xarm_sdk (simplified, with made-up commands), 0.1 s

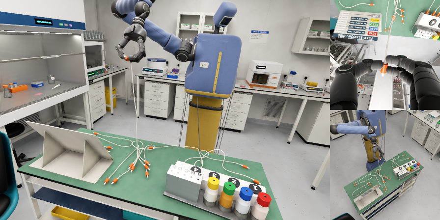R 787 -367 602, 50 -4 -86, -4 100 -6, 5, tips 0 -16 159, 15 10 160, -15 13 160. Base. Camera 1572 50 718, -89 -25 -38, -29 95 6
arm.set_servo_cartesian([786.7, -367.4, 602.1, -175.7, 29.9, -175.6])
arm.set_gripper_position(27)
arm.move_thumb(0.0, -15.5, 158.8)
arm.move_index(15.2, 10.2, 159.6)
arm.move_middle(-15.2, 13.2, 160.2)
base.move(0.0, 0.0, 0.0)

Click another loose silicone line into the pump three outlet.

arm.set_servo_cartesian([785.7, -367.1, 620.1, -175.6, 29.9, -175.5])
arm.set_gripper_position(0)
arm.move_thumb(0.0, -0.1, 148.9)
arm.move_index(15.2, -1.3, 152.9)
arm.move_middle(-15.2, -1.1, 152.6)
